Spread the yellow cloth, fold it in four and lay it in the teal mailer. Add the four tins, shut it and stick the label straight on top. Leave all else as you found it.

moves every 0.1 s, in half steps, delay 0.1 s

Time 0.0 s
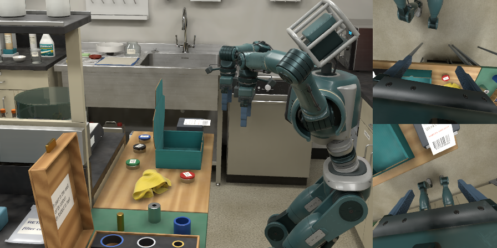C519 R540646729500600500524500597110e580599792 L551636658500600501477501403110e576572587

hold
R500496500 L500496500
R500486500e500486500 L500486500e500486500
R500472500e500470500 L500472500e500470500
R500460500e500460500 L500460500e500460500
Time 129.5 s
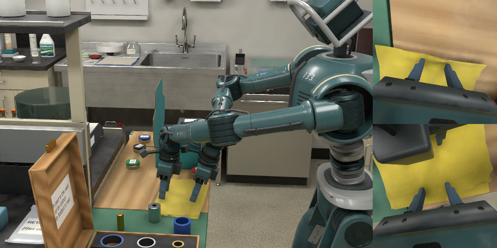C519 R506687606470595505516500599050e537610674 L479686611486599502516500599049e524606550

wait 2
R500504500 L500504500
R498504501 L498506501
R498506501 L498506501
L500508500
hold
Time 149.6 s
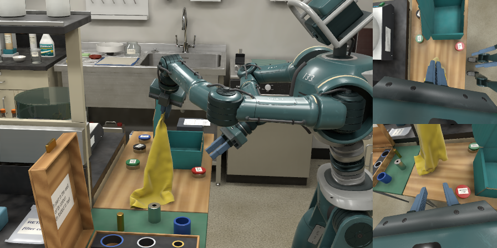C519 R519659629424561480474500597040e561608714 L480623628488589545594525477001e523587538

hold
hold
hold
hold
L505486482496502501500
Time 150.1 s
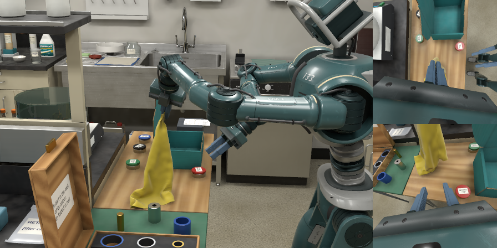C519 R519659629424561480474500597040e561608714 L480623628488589545594525477001e523587538

L511474463494502502500
L514468456494502502500
R498500501500496500520 L513470454494504502500
R486496502503480495500 L513474454494504502500
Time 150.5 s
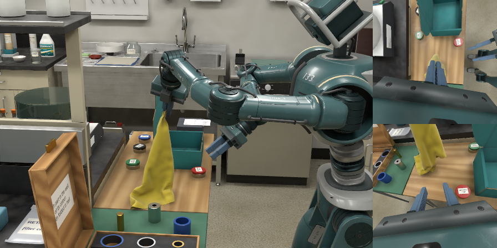C519 R519659629424561480474500597040e561608714 L482618621487590542593525474001e523584533

R473492506506464492500 L513478454492504502500
R466490506505454490500e527428533 L512486457492506502500
R466492504505450490500 L510494459494508502500
R465494501505454490500 L508500460497510503500
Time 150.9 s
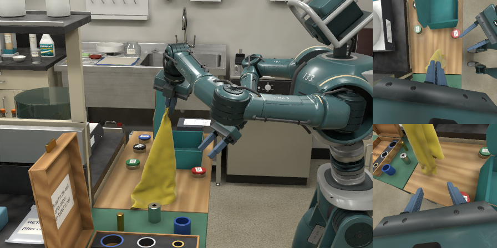C519 R514658630434566464452499588060e565598720 L485613611487592538592526470001e525582525

R463498495505458490500 L508504460495510504500
R463502490506462492500 L509506462495510504500e511496467
R465504490507468496500e456428453 L508506464497510503500
R474506489507478496500e464440457 L504504478497506503500
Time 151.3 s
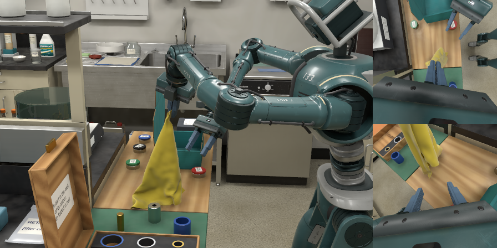C519 R506658630454572449426500567060e562582717 L487614603487592536589527462001e527582518

R481504491505484496500e470454459 L502500493
R486506496503486497500e475460462
R484504497503486497500
R473504494506484498500
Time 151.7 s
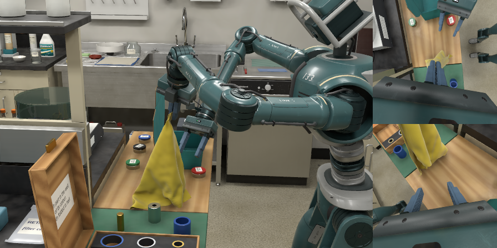C519 R501659628463576446417500556060e555571707 L488614600487593535587528460001e528582515

R467506494508478498500
R477506499505480496500
R492502500
hold
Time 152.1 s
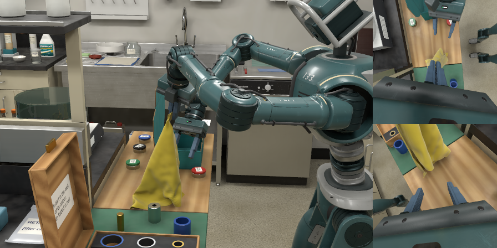C519 R495660627473579444410500543060e553580708 L488614600487593535587528460001e528581515

hold
R500500500500500500500
hold
R500500500
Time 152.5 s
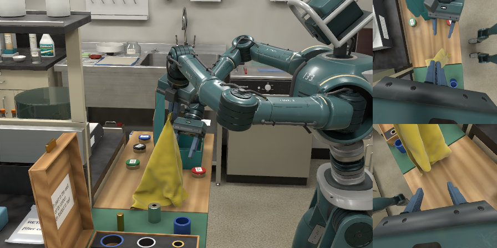C519 R495660627474579444409500543060e553580708 L488614600487593535587528460001e528581515

L500500500
hold
hold
hold
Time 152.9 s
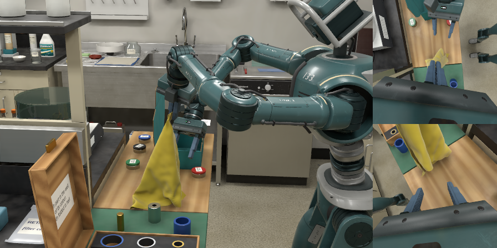C519 R495660627474579444409500542060e553580708 L488614600487593535587528460001e528581515

hold
hold
hold
hold
hold
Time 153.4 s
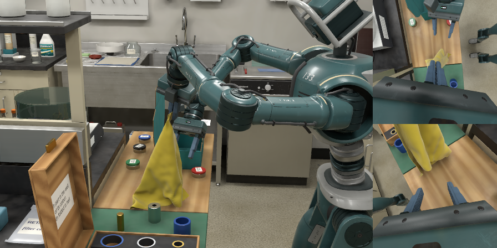C519 R495660627474579444409500542060e553580708 L488614600487593535587528460001e528582516

hold
hold
hold
hold
R489512478498496501492
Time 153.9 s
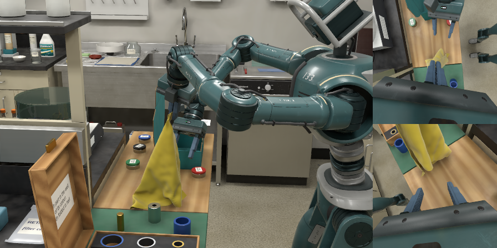C519 R495660627474579444409500542060e553580708 L488614600487593535587528460001e528582516

R481522458496492501500
R479524452496490501500
R479520454498492501500
R482512457498496501500e474510462
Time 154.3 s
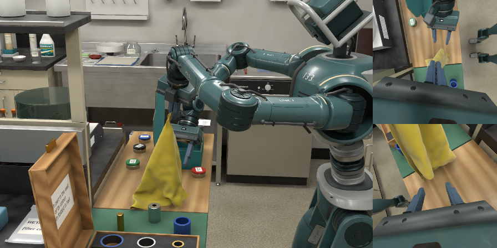C519 R491664618477577441407500537052e548586703 L488614600487593535587528460001e528581516

R484502463e480498469
R485498465
R488500468
R493502479
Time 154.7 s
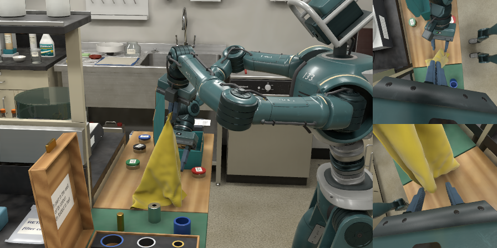C519 R488665610477577440407500536052e543588696 L488614600487593535587528460001e528581516

hold
hold
R501498502500500500460
R501498502500500500460
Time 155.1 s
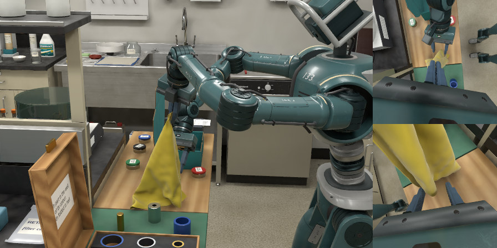C519 R487665608477577440407500536052e542588693 L488614600487593535587528460001e528581516

R500500500500500500460
R500500500500500500460
R500500500500500500467
hold
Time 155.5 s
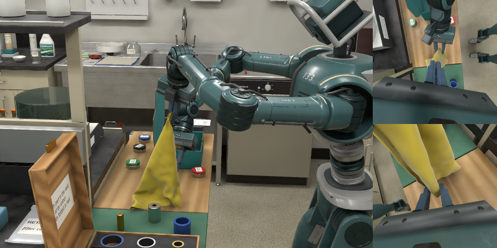C519 R487665608477577440407500536020e542588693 L488614600487593535587528460001e528581515

hold
hold
hold
hold
R501500502
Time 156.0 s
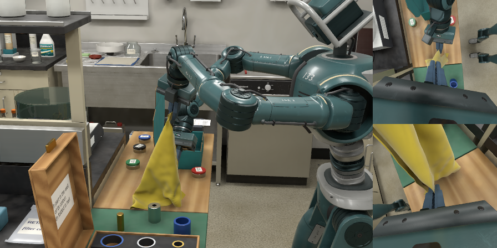C519 R487665608477577440407500536003e542588693 L488614600487593535587528460001e528581515

R503496516
R507494529
R511492534
R509490535
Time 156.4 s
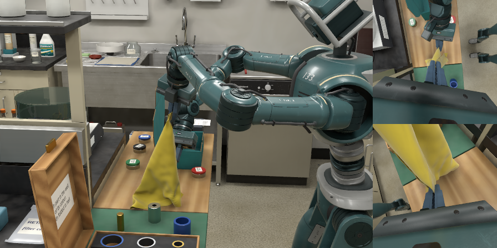C519 R488664611477577440407500536003e544588696 L488614600487593535587528460001e528581515

R510490532500502500500
R512490532500504500500e518482524
R516488531500508500500
R516486531500514500500
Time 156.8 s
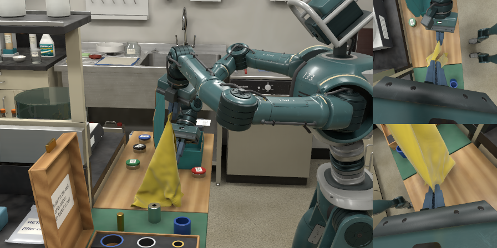C519 R490662619476577440407500538003e548586703 L488614600487593535587528460001e528581515

R517484528500518500500e521464519
R520482525499520498500e519466515
R520484525499520498500e522464516
R519484521500520500500e519472513
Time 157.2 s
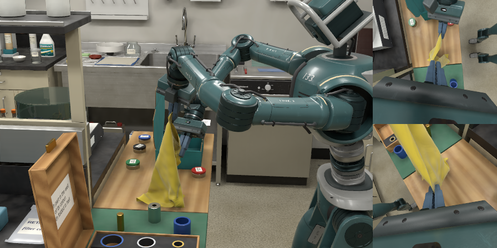C519 R494658625468577444413500549003e553578707 L488614600487593535587527460001e528582516

R512490513
hold
hold
R498502501500502500500
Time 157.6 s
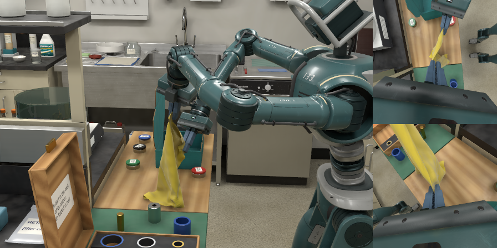C519 R497656628463577447418500557003e555575709 L488614600487593535587528460001e528582516

hold
hold
hold
L498500501494526508500
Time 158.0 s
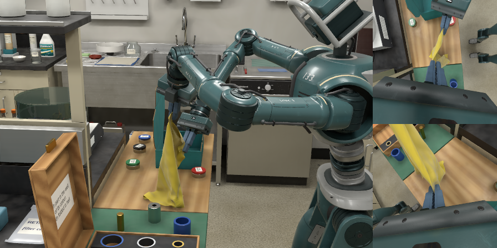C519 R496656628463577447418500557003e555574709 L488614600487593535587528460001e528582516

L497500499487550519500
L497500499484562522500
L498498501482566524500
L498500501482566524500
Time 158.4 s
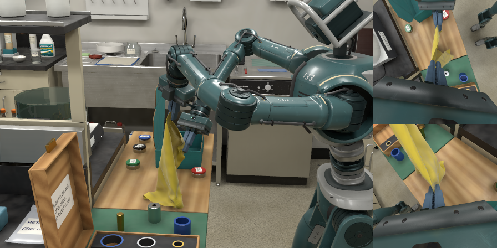C519 R496656628463577447418500557003e555574709 L487614600487594532567532433001e527582517

L496500501482566522500
L496500501482568522500e498486513
L497498503482568522500
R496504499 L497498505482566522500
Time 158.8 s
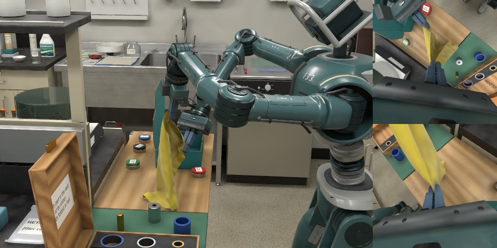C519 R496656628463577448418500557003e555575709 L487615600485596526519528406001e527580520

R492510500498502501500e496516501 L499500509483564520500
R490512501e497524503 L498502513484562516500
R490512501498502501500e500524506 L498502515483562514500
R489512499e499520504 L499500517481562512500
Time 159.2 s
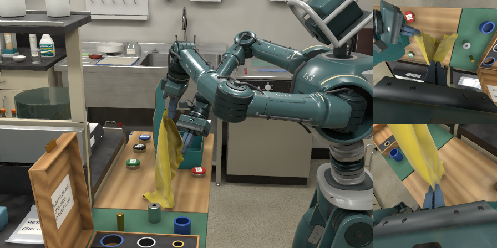C519 R495658628463576447419500558003e555577709 L486614602482596521468515406001e526579524

R490512501499502503500e499520503 L499500517481560512500
R490512501e499522503 L500502521483562512500
R490510501498502501500e498518501 L500502519483562512500
R490512501498504501500e498516501 L499500517483558512500
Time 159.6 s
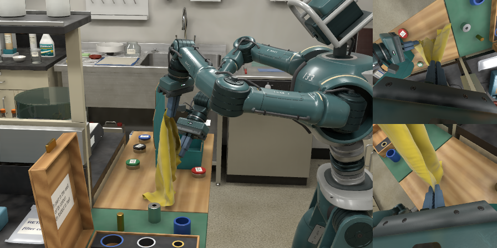C519 R493661628461575447419500559003e554582710 L486615606482597516428498430001e525577530

R491512499498502501540 L499500517487552510500
R494506500500502500540 L499500511492532507500
R498502501500502500539
hold
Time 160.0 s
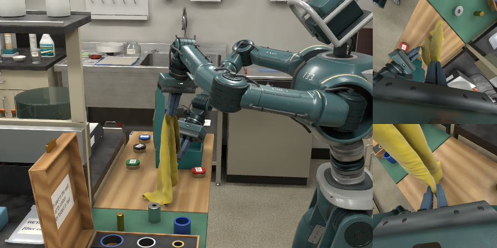C519 R491663628460575447420500560015e554585710 L486615609480597512409486461001e524576534

hold
hold
hold
hold
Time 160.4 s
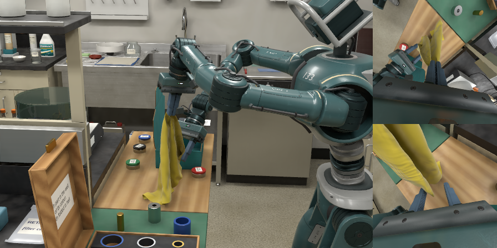C519 R491663628460575447420501561045e554585710 L486615609480597512409486461001e524576534

R503498501500500500505
R518494517
R535490533
R547488531499508503495
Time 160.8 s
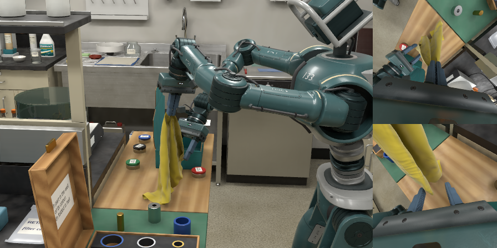C519 R494662631460575447420501561050e555585711 L486615609480597513409486461001e524576534

R553486521497518503500
R553486509495526504500
R552486500494532506500
R550484499494534508500
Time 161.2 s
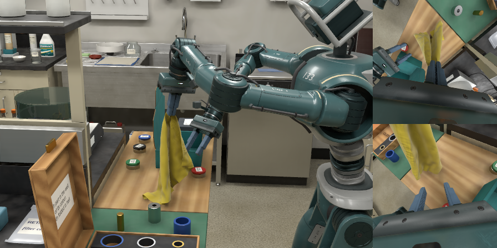C519 R505659635450572452431500572045e567589721 L486615609480597513409486461001e524576534

R544484499494532508500
R527490498495520506500
R508496500
hold
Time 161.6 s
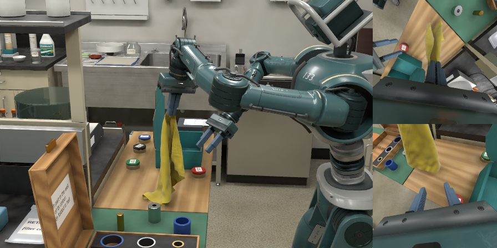C519 R513656634438567460446500584045e573599725 L486615609480597512409486461001e524576534

hold
hold
hold
hold
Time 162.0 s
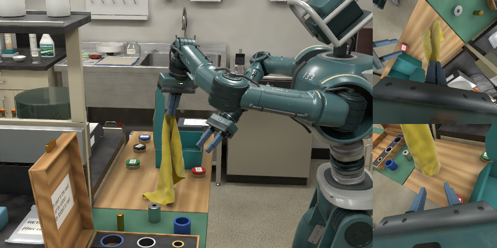C519 R513656634438567460445500584045e573599725 L486615609480597512409486461001e524576534

hold
hold
hold
hold
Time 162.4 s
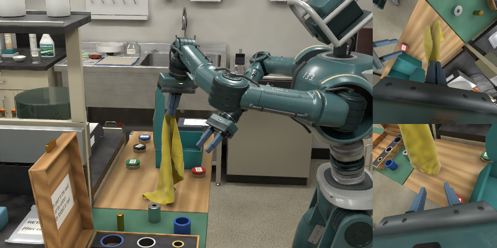C519 R513656634438567460445500584045e573599725 L486615609480597512409486461001e524576534

hold
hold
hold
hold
